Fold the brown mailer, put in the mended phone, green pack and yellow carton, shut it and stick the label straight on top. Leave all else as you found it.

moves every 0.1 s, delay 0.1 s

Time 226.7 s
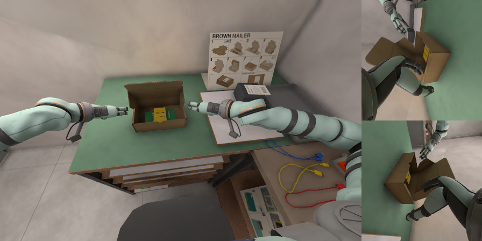C553 R520594335483574565404474506072t513497605i518582605m504581605e618564282 L434600331493578562403509477044t513489604i518432605m504433605e371555246 E492544

R500471503486511506500 L500487550484500500500
R499471504486511506500i500501500 L510496548486500499500
R498472505486511506500 L520505546488500499500
R495472507487512505500 L531511540489499499500
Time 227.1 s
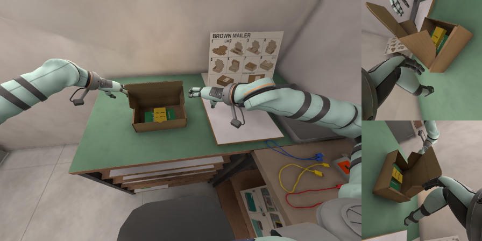C553 R520582336486587547410469531080t513489603i518589604m504589605e617556286 L433596355494592538403504476044t513489604i518432605m504433605e384555268 E492544

R492471509487513504500 L540513532490499499500
R489471513487513503500 L539511520492499499500
R485471515487513502500 L532507508494499499500
R483471515487514502500 L520504501497500500500
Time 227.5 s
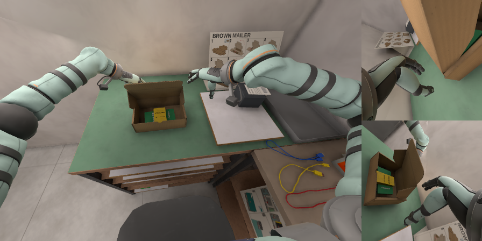C553 R516570340488594531420473554080t513489603i518589604m504589605e610549293 L447601370496597523403502475044t513489604i518432605m504433605e406557286 E492544

R482471515488514501500
R484475513490511501500
R488481510492508501500
R494489506496505501500
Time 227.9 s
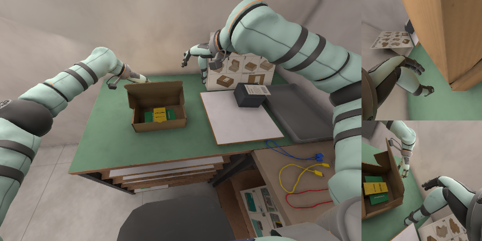C553 R510559346491599514433484573080t513489603i518589604m504589605e598540303 L453602371496598520403501475044t513489604i518432605m504433605e411557288 E492544

hold
hold
hold
hold
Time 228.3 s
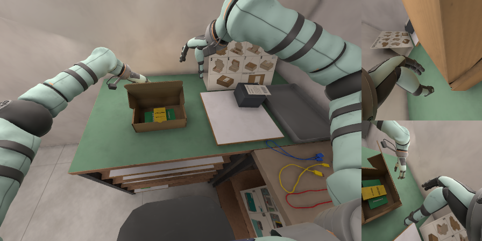C553 R508556348491599511437486576080t513489603i518589604m504589605e595538304 L453602371496598520403501475044t513489604i518432605m504433605e411557288 E492544

hold
hold
R500498499
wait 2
R488499501500502500500
R476500504500503500500
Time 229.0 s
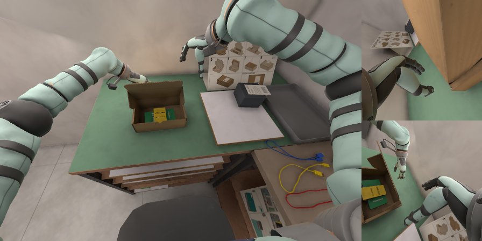C553 R508556348491599511437486576080t513489603i518589604m504589605e595538304 L453602371496598520403501475044t513489604i518432605m504433605e411557288 E492544

R463501507500505500500
R453502509500507500500 L500499499
R448502509500507500500 L504500499
R450503507501507500500 L508501498
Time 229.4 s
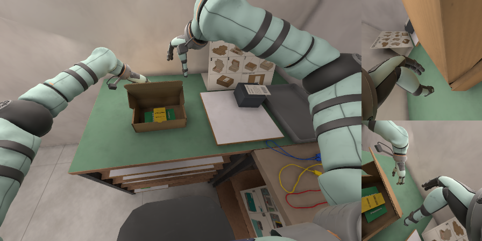C553 R493557351492599511442487581080t513489603i518589604m504589605e580537310 L453602371496598520403501475044t513489604i518432605m504433605e411557288 E492544

R458508498501506500500 L513503498
R468514487501505500500 L517505499
R484518476502502501500 L519505499
R499520470503500502500 L520505499
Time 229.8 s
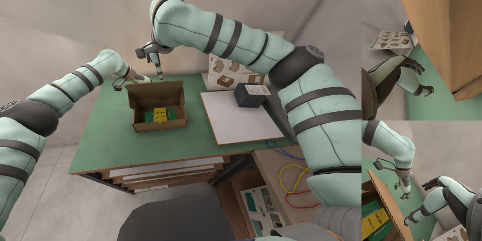C553 R475562351494599512450487586080t513489603i518589604m504589605e562536313 L458605371496598520403502475044t513489604i518432605m504433605e414558289 E492544

R506522469504500503500 L520505498
R507523470505500503500 L519506497e511501504
R506526472507500504500 L517506494e507502502
R504528475508500504500 L515506492e505504501
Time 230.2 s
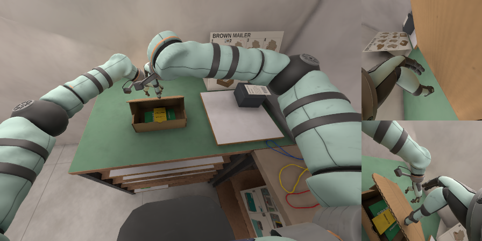C553 R475571338490598518451479585080t513490603i518589604m504589605e565541314 L466608371496598520403501475044t513489604i518432605m504433605e418559291 E492544

R504529478508500504500 L510505491
R504531480508500505500 L505503491
R504533483508500505500 L502500494
R503534486508500504500 L501499497
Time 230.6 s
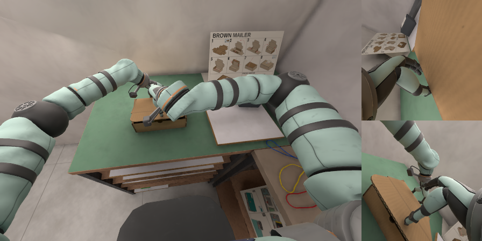C553 R477585329483594530453465581080t512490603i518589604m504589605e569552313 L471610368496598521403501475044t513489604i518432605m504433605e417560290 E492544

R502535490508500504500t501499500
R502535494508500504500e504529492
R501528498507500504500e503521494
R501520501506500503500t501499499e503515495
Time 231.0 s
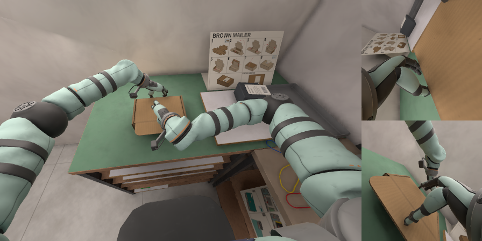C553 R478600325477588541456453576080t513490603i518589604m504590605e570567310 L471611368496598520403501475044t512489604i518432605m504433605e417560290 E492544

R500516506505500502500e502510497
R499513509503500502500t502497499e501504498
R499509510
R499506510
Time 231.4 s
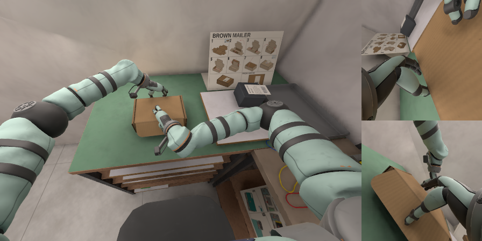C553 R477607328473584546458446573080t512490603i518589604m504590605e571572309 L471611368496598520403501475044t512489604i518432605m504433605e417560291 E492544

R499505508 Lt501500501
Rt501500500
R500500499500500499500
R501495493498500499500t500502501 Lt502500500
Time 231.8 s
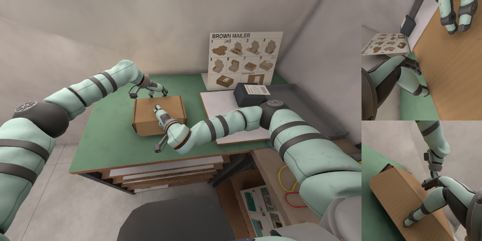C553 R477608330473585546458447573080t514486602i518589604m504589605e571571310 L471611368496598520403501475044t512489605i518432605m504433605e418561291 E492544

R501483489497500498500
R502470487496501497500t500501500e497485505
R501465486496501497500t500501500e496480507 Lt502499500
R501467485495500497500e495481506
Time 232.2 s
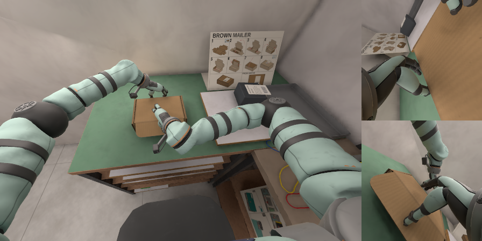C553 R478601325477588541456453577080t514489603i518589604m504589605e570568310 L471611368496598520403501475045t513490605i518432605m504433605e417560290 E492544

R501475487496500498500
R501484490498500499500t499499500
R501492494499500499500 Lt501499499
hold
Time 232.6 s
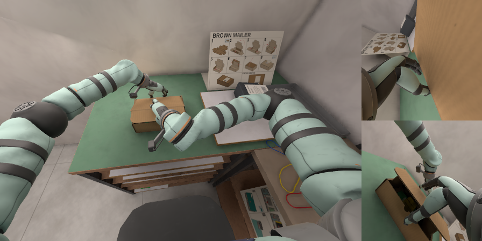C553 R479591320480591536455459579080t513489603i518589604m504589605e569562312 L471611368496598520403501475044t513489605i518432605m504433605e417560290 E492544

L500498498
hold
Lt500501500
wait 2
L500497499t499501501
hold
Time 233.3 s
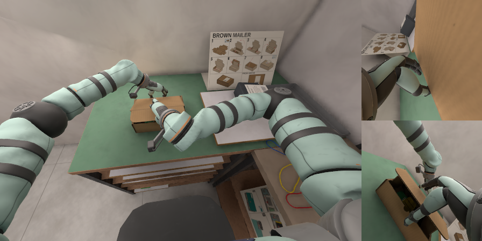C553 R479590319480591535454459579080t513489603i518589604m504589605e568562312 L471611368496598520403501475043t513489604i518432605m504433605e417560290 E492544

hold
hold
R498495508496500498500 L501499497
R496493517493500497500 L501499496
R496496519495500497500 L501498497
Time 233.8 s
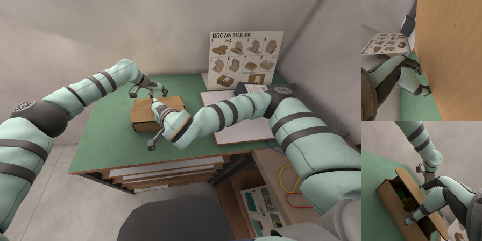C553 R479590320481592535454460579080t513489603i518589604m504589605e568560312 L471610368496598520403501475044t513489605i518432605m504433605e417560290 E492544

R497501518
R498508515501500501500 Lt501500499
R499514513503500502500t499504502
R499515513503500502500t499506502 Lt503500499
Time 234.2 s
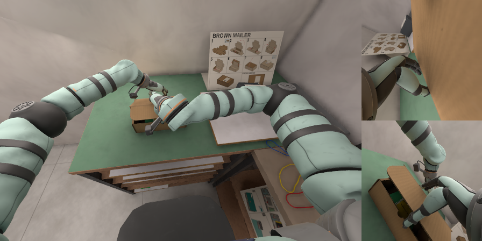C553 R477591329483594529453467582080t514485601i518589604m504590605e568559313 L471610367496598520403501475044t511489605i517432605m504433605e417560290 E492544

R499512513503500501500t498508503e502506498 Lt503500500
R499510514t498509503e501503499
R498509514t497511504e500502500 Lt503501501
R498508513499500500500t497511503i500497501e499501500 Lt504501501i501500500
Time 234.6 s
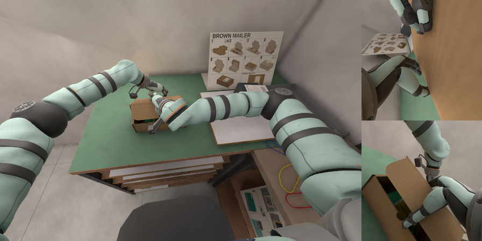C553 R476596334482593533454463580080t514484601i518591603m504590605e569562312 L471610368496598520403502475043t511488604i517432605m504433605e417560290 E492544

R498507512497500499500t497511503i500496501
R498507508494500497500i500495502
R498508504491500495500i500494502 L500499497t504500500i501500500
R499508501489500494500i500493503m500498501
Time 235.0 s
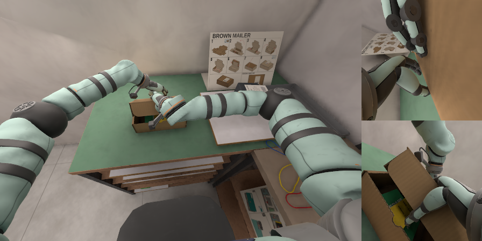C553 R475599339483594530453466582080t512491604i518593603m504591605e568562312 L471611368496598520403501475044t512489605i517433605m504433605e417560290 E492544

R499509499488500493500i500491503m500496501
R499510498489500493500t499504501i500490503 Lt505500500
R499511498489500494500i500490504m500496502 Li502500500
R500509495489500494500m500497502
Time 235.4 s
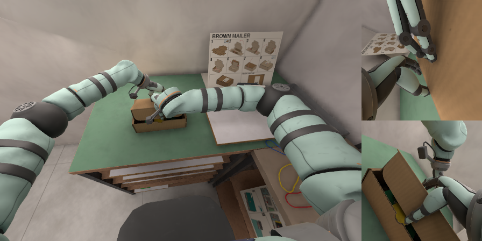C553 R475602339490598518451480585080t513491604i518591603m503590605e565559313 L471611368496598520403501475044t512489604i517432605m504433605e417561291 E492544

R501510493488500493500t498504501i501491503
R500508495i501491503m501494502 Lt505501500
Ri501491503
Rm502492502
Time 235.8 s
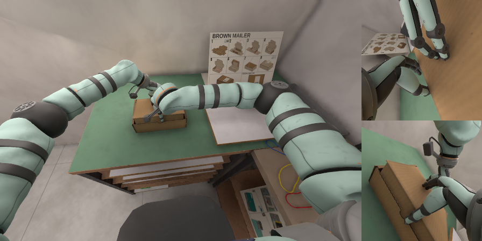C553 R475603337496600508451491587080t513491604i518590604m502593605e563557313 L471611368496598520403502475044t513489604i518432605m504433605e417560290 E492544

hold
R501502498t499506502i500493502m501491501 L500497498
R502493498t499504501i500491501m501488500 L500488499499500499500
R505481498i500488501m500485500 L500476499497499499500i499500500
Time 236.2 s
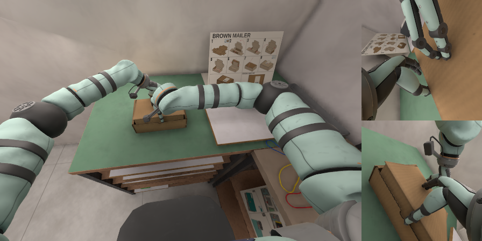C553 R475603337496600508451491587080t513489603i518589604m503592605e563557313 L471610367496598520403501475044t514489604i519432605m504433605e417560290 E492544

R515469500497500499500t499501500i500486500m500487500 L501466492495499499500t499500500
R525464502496503499500i500488500m500488501 L504463482494500499500t497500500
R534472506492514500500i500488500m500487500 L506473467493500498500t497500500
R540485510488524501500i500487500m500488500e521479496 L507487454493500498500t498500500
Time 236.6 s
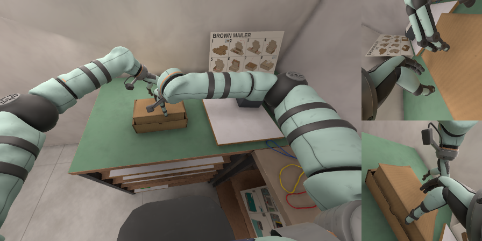C553 R481592337497600504453495588070t512491604i518573605m503575605e569549313 L472598364498599514403502474044t515489604i518432605m504433605e415554290 E492544

R545492514487526501500i500488500m500488500 L507493449493500498500e472491488
R548495515488525501500t500509502i500497500m500498500 L507496449492500498500
R551496515488525501500t501523503i500491498m500495499 L508506454494500499500
R552495515488525501500t500507501i500498500m500496500 L507517461496500499500
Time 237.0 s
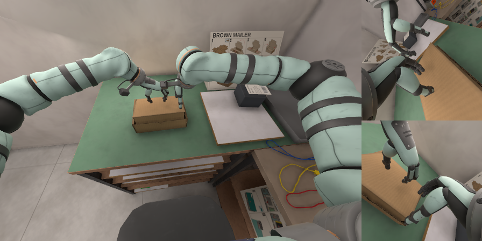C553 R500587343494599487487512598056t512492604i518560605m503562605e580541311 L475594343501600504404502473044t513489604i518432605m504433605e402549284 E492544

R551495515488525500500t500506499 L505522474
R550495515488524500500t500503499 L502522487
R550495515488524501500t500507499 L500516495
R551496515489525501500t500510499 L500509498
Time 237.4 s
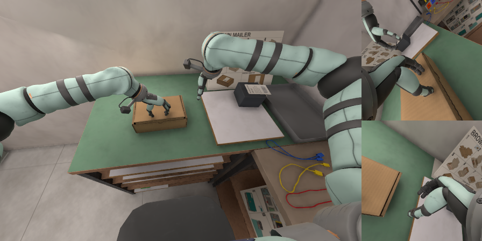C553 R522586350485595473523530593040t513505605i518558605m503558605e591536306 L477602332502600501404502473044t512489604i518432605m504433605e398553281 E492544

R550495514489524500500t500512500 L500504498
R550496513489524501500t500506499i500496499m500498499 L499499499
R550497513494524503500t501515497i500489497m500494498 L494491502500501500500
R551498513499523504500t500504500i500501500m500501500 L488483506500503500500
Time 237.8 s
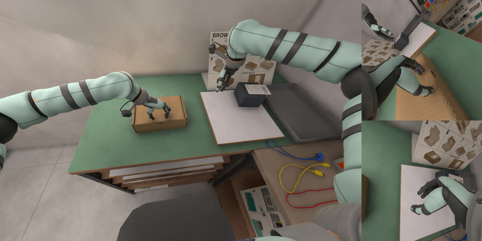C553 R544584357471589465554546571028t513517604i518557605m503557605e598533302 L477605331502600500404502473044t512489604i518432605m504433605e397554281 E492544

R551499512502522505500t500506499i500499500m500499500 L477480514500504500500
R551500511504522506500t499498501i500506501m500503501 L466482521500505500500
R550500511504523506500 L460486525500506500500
R549500512503523505500i500503501 L459491527500506500500
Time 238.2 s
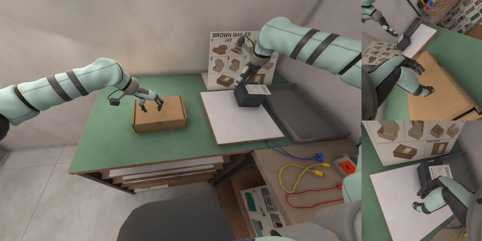C553 R566584364453586479571551549019t513524603i518554604m503556605e607533295 L467598338502600500402502479044t513489604i518432605m504433605e396552280 E492544

R549501512503523505500 L459494527500505500500
R549501511503523506500 L460495526500505500500
R549500511504523506500 L467495521501504501500
R549500510504523505500 L477496514501503501500
